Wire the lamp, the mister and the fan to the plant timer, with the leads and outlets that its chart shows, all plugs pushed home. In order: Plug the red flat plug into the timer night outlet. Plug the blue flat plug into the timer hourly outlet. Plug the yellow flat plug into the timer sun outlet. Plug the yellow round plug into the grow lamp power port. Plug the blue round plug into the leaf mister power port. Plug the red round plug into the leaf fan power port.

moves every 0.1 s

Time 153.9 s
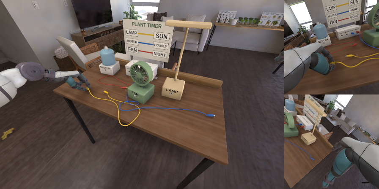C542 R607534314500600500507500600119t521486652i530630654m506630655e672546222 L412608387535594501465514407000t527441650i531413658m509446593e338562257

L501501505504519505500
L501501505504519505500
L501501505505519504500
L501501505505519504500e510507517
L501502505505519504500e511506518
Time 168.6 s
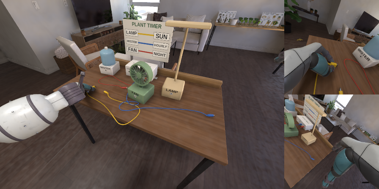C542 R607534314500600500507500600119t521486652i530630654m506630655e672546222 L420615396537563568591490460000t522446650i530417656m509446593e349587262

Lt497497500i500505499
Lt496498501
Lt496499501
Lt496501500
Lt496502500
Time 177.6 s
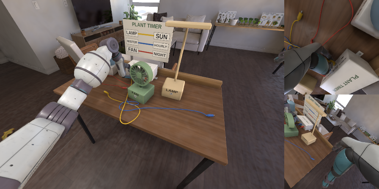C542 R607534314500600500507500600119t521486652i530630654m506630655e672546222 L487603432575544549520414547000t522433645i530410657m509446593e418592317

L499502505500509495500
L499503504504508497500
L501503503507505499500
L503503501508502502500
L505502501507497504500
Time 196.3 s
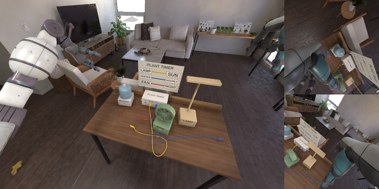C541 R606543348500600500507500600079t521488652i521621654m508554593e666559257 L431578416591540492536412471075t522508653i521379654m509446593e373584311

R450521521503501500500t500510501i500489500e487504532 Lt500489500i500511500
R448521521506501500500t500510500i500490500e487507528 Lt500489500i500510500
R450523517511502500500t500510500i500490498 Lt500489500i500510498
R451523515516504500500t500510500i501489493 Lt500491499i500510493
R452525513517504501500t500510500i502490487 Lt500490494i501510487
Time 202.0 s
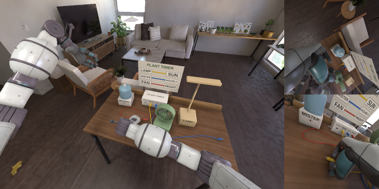C541 R486688370496600509554494584008t524539632i526579635m509554593e576639289 L432579416591540492536412471009t524463634i526420635m508446593e373585311

Ri500495500
Ri501495500
Ri501495500
Rt501502501i501495500
Ri500495500
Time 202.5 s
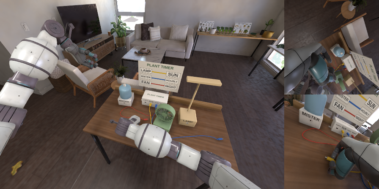C541 R486688370496600509554494584001t524541632i527571635m509554593e576639289 L432579416591540492536412471009t524463634i526420635m508446593e373585311

Rt501503501i500498500
Rt500502500i500497499
Rt502509496i502491495m500500497
Rt502516493i503485491m500499496
Rt502517492i503484490m500500496
Rt502517493i502483491m500500496
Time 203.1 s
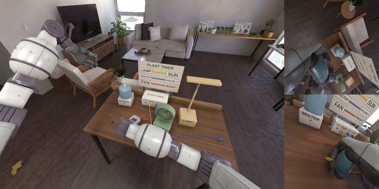C542 R486688369497600509554494584000t524543631i530568634m509554589e576639289 L432579416591540492536412471009t524463634i526420635m508446593e373585311

Rt503517493m500500496
Rm500500496
Rm500500496
hold
Rm500500496
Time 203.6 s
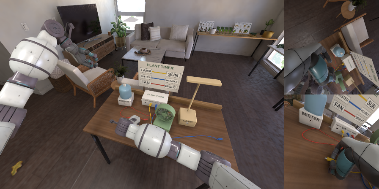C542 R486688370497600509554494584000t523543631i529568634m509554583e576639289 L432579416591540492536412471009t524463634i526420635m508446593e373585311

Le492490497
Le484481494
Rm500502498 L499499501e480475492
L499501501e481476493
Le483475493
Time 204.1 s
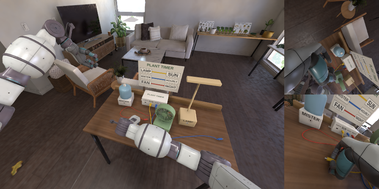C541 R486688370497600509554494584000t523543631i529568634m509556578e576639289 L432579416591540492536412471009t524463634i526420635m508446593e366576308

Le485475493
Le486475493
Le488476494
Le489476495
Le490475495
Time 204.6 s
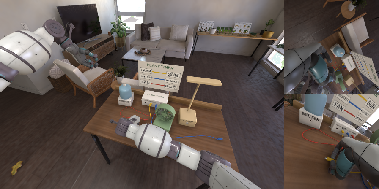C542 R486688370497600509554494584000t523543631i529568634m509556578e576639289 L432579416591540491536411471009t524463634i526420635m508446593e360563305

Le492476495
L499499501e493477495
Rt504518492 Le494477496
Le494478496
Le495479497
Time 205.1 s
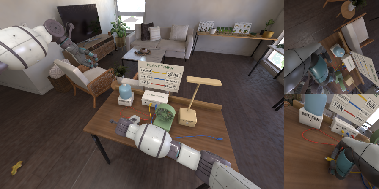C541 R486688370497600509554494584000t523544631i529568634m509556578e576639289 L432579416591540491536411471009t524463634i526420635m508446593e356551303

hold
hold
hold
R501501500 L521511500504506501500
R501497500 L542522499507512501500e511507512
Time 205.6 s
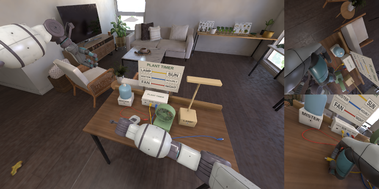C541 R486688369497600509554494584000t523544632i529568635m509556578e576639289 L434580415591541490536412468009t524463634i526420635m508446593e357549303

R501490500 L555529498508515502500
R503482499 L554527498509516502500
R508477488 L554529496509516502500
R515475476e521498494 L552529496508515502500e521512519
R525476467t505518491e531498489 L552527496508515502500e522511519
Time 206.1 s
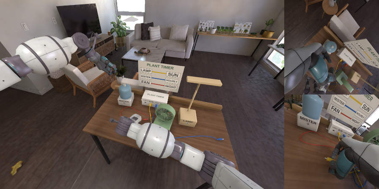C542 R489679364497599509554494584000t523544632i528568635m509556578e581638288 L462595413584547471526420446009t524463634i526420635m508446593e366555312

R533481462e538499483 L552527496509515502500e524512519
R539489459e542501476 L553531496509515502500e526515519
R541492460e544499473 L553530497508515502500e528514520
R543495463e545496472 L552529497508515501500e530514520
R546498464e547493470 L551530496509515501500e531515519
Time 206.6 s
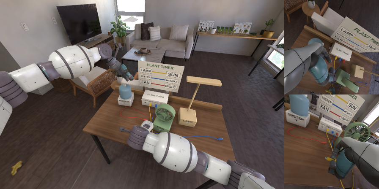C542 R508672345496599510554493584000t523544632i528568635m509556578e602637276 L488609411571555456511430429009t524463634i526420635m508446593e380561323

R548500467e549489468 L551531495509515502500e533515518
R549499471499501500500e548486468 L551529496509515502500e535514518
R544500477497505503500e540488470 L552531495509515502500e537514517
R536502484496510507500e529492472 L551534495508515502500e538516516
R528502489495513509500 L550532495508515502500e540515514
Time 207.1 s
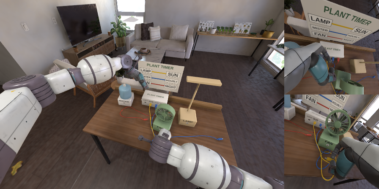C542 R531671332492599508559498580000t523544632i528568635m509556578e624632261 L514626408555564447491442419009t524463634i526420635m508446593e399569333

R524502492495515510500 L549531496509515502500e541515513
R524502493494515511500 L549533494509515502500e543515511
R524503493494515511500 L550535493509515502500e544516509
R525502496495516511500 L550532493508512501500e544515507
R524503496495516511500 L549533492505509501500e544515505
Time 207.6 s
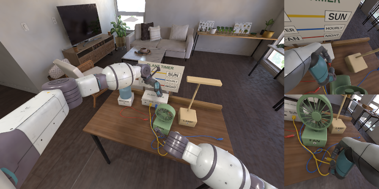C542 R543672328474597504577518561000t523544632i528568635m509556578e632630248 L540642405539574445470453417009t524463634i526420635m508446593e423577338

R524503497495516511500 L548534490503505501500e542516502
R523503498495515511500 L548532488e540516500
R523503500495515511500 L548529484e537515498
R523503501495515511500 L547526480e534513497
R523503501495515511500 L542520479e528509497
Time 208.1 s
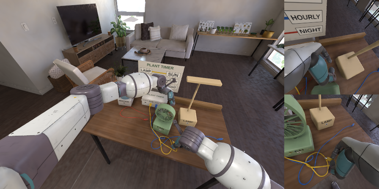C542 R554674327456590505585539535000t524544632i528568635m509556578e638627238 L565658398535575444466455417009t524463634i526420635m508446593e444585339

R523503502494515511500 L535513478e521506497
R523503503494516511500 L526507481e514504498
R522504505495516511500 L519504485e509502499
R521505506495515510500 L510503491
R522504507495515510500
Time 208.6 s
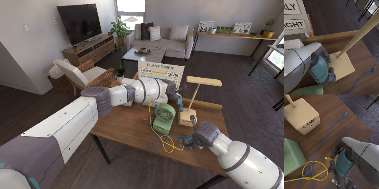C542 R565675329441580511581558506000t524544632i528568635m509556578e642624230 L577662389535576445467455417009t524463634i526420635m508446593e452587338

R521504509495515511500t506518491
R520505510495515511500
R518505513495516511500
R516505515496516511500
R513505518496515511500
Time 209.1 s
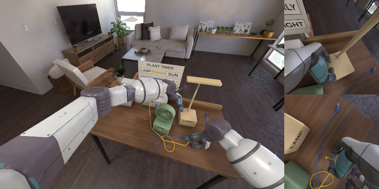C542 R574677336431569523565573480000t525544632i528568635m509556578e641625225 L577662389536576445467455417009t524463634i526420635m508446593e451587338

R510505518495514510500
R506503513497509506500
R502501505499504502500
hold
hold
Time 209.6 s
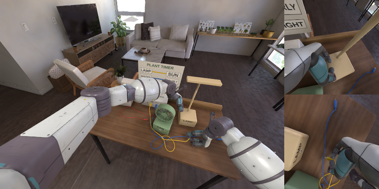C542 R577678341428563530554578468000t525544632i528568635m509556578e639628226 L577662389536576445467455417009t524463634i526420635m508446593e452587338

R503501515500497500500 L503505496t500498500i500502500
R507502531500494500500 L505511494t500495500i500505500
R510502541500493500500 L505515495
R509502539500493500500 L503514498t500496500i501504500
R508500531500496499500 L502516495t500499499i500501500
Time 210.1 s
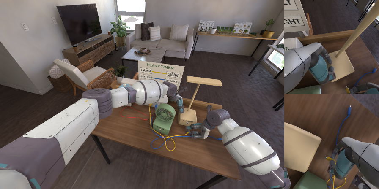C542 R580678355425562523557578473000t525544632i528568635m509556578e636629240 L579665388536576446467456416000t524458634i527428634m508446593e453589337

R506500521 L502518492t501494496i501504498m500500497
R504500512 L502518491t501488494i501508497m500501496
L502517491497501501500t501489495m500500496
Lt499505503i498494505m500499503
Li497490506m500500504
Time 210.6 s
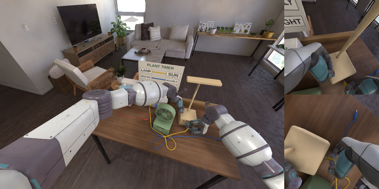C542 R582679361426563522558577473000t525544632i528568635m509556578e634629246 L580667389538577448467459415000t525451630i529434631m509446589e453590337

Li497489507m500499504
Li497489506m500499503
Li497489507
R503498505 Li497489506m500499502
Li496488506
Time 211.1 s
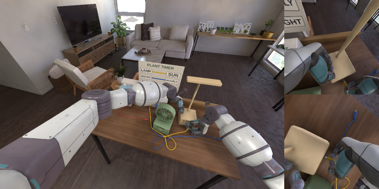C541 R582679362426563522558577473000t525544632i528568635m509556578e635629246 L580666389538577449467460415000t524457633i528431633m509446594e452590337

Li496488506
Li496487507
hold
Li496486506m499500500
R502500504499499501500
R503501506 Li496486506m499500499
R503501507499500501500
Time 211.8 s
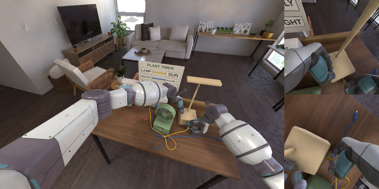C541 R582678363425563521558577473000t525544632i528568635m509556578e634629247 L580666389538577449467460415000t524457633i527429635m508445594e452590338

R503501506499500501500 Li496485506m500500499
R503500506 Lm500500499
R502501506
R502501506 Li496484506
R502501506 Lm500501499
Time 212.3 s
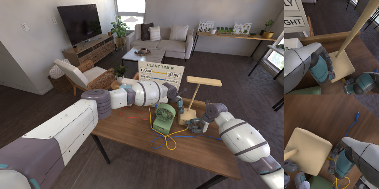C541 R583678364425563521557577473000t525544632i528568635m509556578e634629249 L580666389538577449467460415000t524457633i527429635m508445593e452590338

R502501506 Li496484506
R502501506 Li496484506
hold
Lm500500501
R502501505
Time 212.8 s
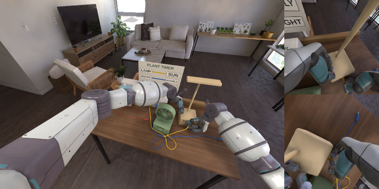C541 R583678365425563521557577473000t525544632i528568635m509556578e634629250 L580666389538577449467460415000t524457633i527428635m508446593e452590338

hold
hold
R502502505
R502503505
hold
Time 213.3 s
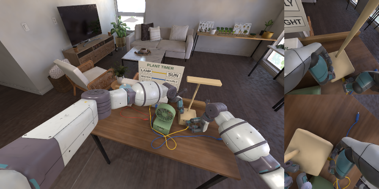C541 R583678365425563521557577473000t525544632i528568635m509556578e633629250 L580666389538577449467460415000t524457633i527428636m508446593e452590338

R502503506
hold
R502503507
hold
hold
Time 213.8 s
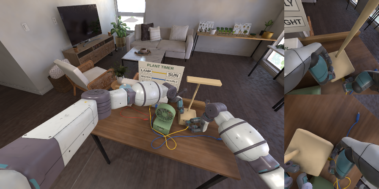C541 R583679366425563521557577473000t525544632i528568635m509556578e633629251 L580666389538577449467460415000t524457633i527427636m508446593e452590338

hold
R503502507
R503503508
R503503508
R503503508
R503502509
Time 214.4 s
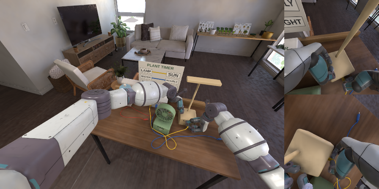C541 R583679366425563521557578473000t524544632i528568635m509556578e633629251 L580666389538577449467460415000t524457633i527427636m508446593e452590338

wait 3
R503502507
R503502508 Li497486505
hold
hold
R502501505
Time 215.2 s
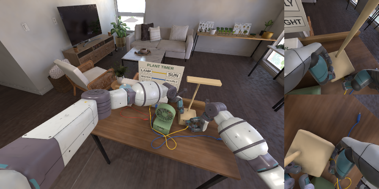C541 R584679367425563521557577473000t524544632i528568635m509556578e633629252 L580666389538577449467460415000t524457633i527427636m508446593e452590338

R501501502
R501501501
R501501500 Li497486505
hold
R501502501
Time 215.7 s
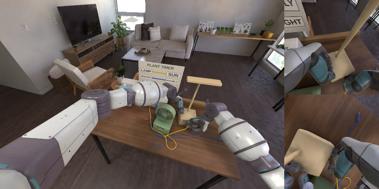C541 R583678366425563521557578473000t526544632i528568635m509556578e633629250 L580666388538577449467460415000t524457633i527428635m508446593e452590338

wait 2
R502502502t502509495i501491495 Lt500503500i496481504
R502501503t499500500i500499500 Lt500506500i496478504
Rt500499500i500501500 L502518495i495476504
Li495476505
Rt500499500i500500499 Li495476505
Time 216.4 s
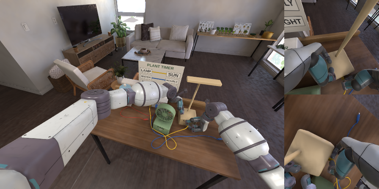C541 R583678366425563521557578473000t525543633i528571636m509556578e633629251 L580666388538577449467460414007t524462633i527425634m508446593e452590338

Rt500499500i500500499 Li495476505
Rt500495500i500504499m500500501 L502514500i495476506
Rt500493500i499510499m500499506 L502510502i495476506
Rt499495500i498510499m500500507 L502506504i495476506
Rt499499501i498505500m500500507 L501502505
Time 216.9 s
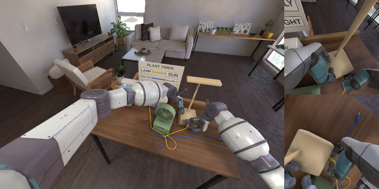C541 R583678366425563521557578473011t525536633i527580635m509555583e633629251 L580665387537577448467459415011t524463633i526418636m508446593e452589338

R505499500i499500500m500500507 L495498506e503495501
R507494497m500499506 L488495507i497487503e496493502
R511487493m500499505 L478495511i498494501e488495501
R514484489 L470497512i500505500e482499499
R522485484499501498500 L461497515i502516496e475499499
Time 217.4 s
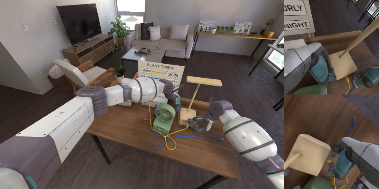C542 R587672363425563521557578473010t524537634i526580635m509554592e636626247 L571661391536576446467456416018t524463633i523403640m508446593e446586338

R527488479497503497500 L456495518i503517496e471497499
R532489475495505495500 L453491518e467494499
R534489474494507493500e523479482 L453483517e465490499
R535488473493508491500 L454475514500500500500i500502499e462487499
R535490471493508491500 L456473509502499500500e460485497
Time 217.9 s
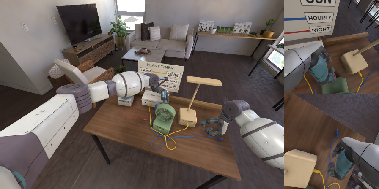C542 R604665351435572524561569461010t524537634i526580635m509554592e647616238 L548653400536576446467457416009t524463633i526420636m508446593e428582338

R534490470493508491500 L457472506505498500500e454483495
R534490470493508491500 L456470504508497500500e451481492
R532492470492507491500 L456472502509496500500
R528492474493507492500 L455472501510496500500
R517496483495504495500 L454475501510496500500
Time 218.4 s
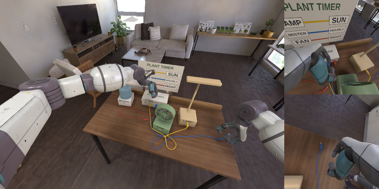C542 R622660337450583524565554446010t524537634i526580635m509554592e656605229 L525637403539583461472470409009t524463633i526420635m508446593e402572333

R506501494 L454477500510496500500e453485481
L453478499509496500500e454484479
L452479498509496500500
L450482497510496500500
R500501499 L450485496510496500500
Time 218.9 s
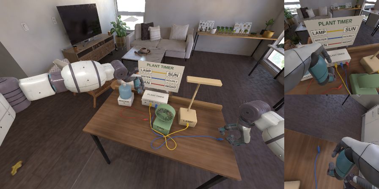C542 R623660335452585523565552444010t524537634i526580635m509554592e657604228 L500625403542589481480488403009t524463633i526420635m508446593e377565320

L450490495509496500500e460494468
L455494495508497500500e465494470
L472498496505498500500
hold
L501502501
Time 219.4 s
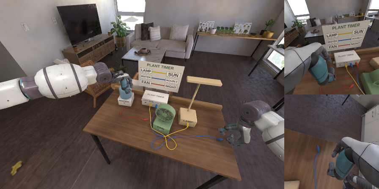C542 R624659335452585523565552444010t524537634i526580635m509554592e658604228 L483622402543590494485500401009t524463633i526420635m508446593e364563309

hold
hold
hold
R499500499 L499501499
R498502498 L499501499
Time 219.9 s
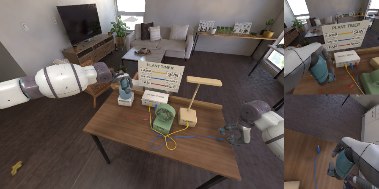C542 R623660335452585522565552444010t524537634i526580635m509554592e657604228 L483622402542590493485500401009t524463633i526420635m508446593e363563309

R498503497
L500501500
hold
hold
hold
B501503499
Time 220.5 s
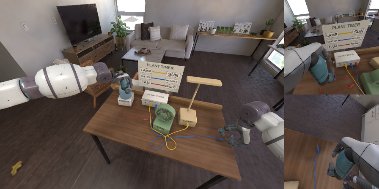C542 R623660334452585522565552444010t524537634i526580635m509554592e657604227 L482622402542590493485500401009t524463633i526420635m508446593e363563308

L500501500 B502507497
B502511494
B503514493
B504518491
B505521490
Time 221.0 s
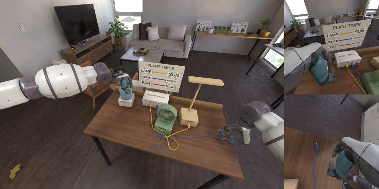C542 R623660334452585522565552444010t524537634i526580635m509554592e658604228 L482622402542590493485500401009t524463633i526420635m508446593e364563308

B506524488
B507527487
B507530485
B508532484
B508534483
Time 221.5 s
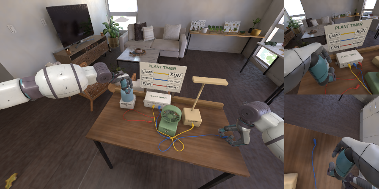C542 R623660334452585522565552444010t524537634i526580635m509554592e659604228 L482622402542590493485500401009t524463633i526420635m508446593e364563307

B509536482
B509538481
B509539481
B510540481
B510540480
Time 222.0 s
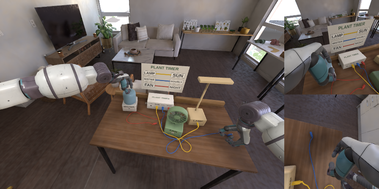C542 R623660334452585522565552444010t524537634i526580635m509554592e659604228 L482622402542590493485500401009t524463633i526420635m508446593e365563307

B510541480
B510540480
B510540480
B509538481
B509537482
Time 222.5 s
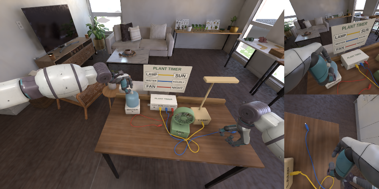C542 R623660334452585522565552444010t524537634i526580635m509554592e659604227 L482622402542590493485500401009t524463633i526420635m508446593e365563307

B509536482
B508534483
B507532484
B507529486
R501500500 B507526487
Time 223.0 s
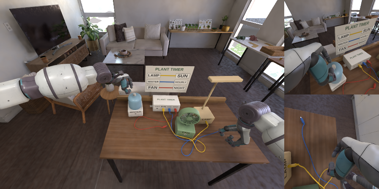C542 R623660334452585522565552444010t524537634i526580635m509554592e659604227 L482622402542590493485500401009t524463633i526420635m508446593e365563307

B506523489
B504520490
B503516492
B503513493
B502509495
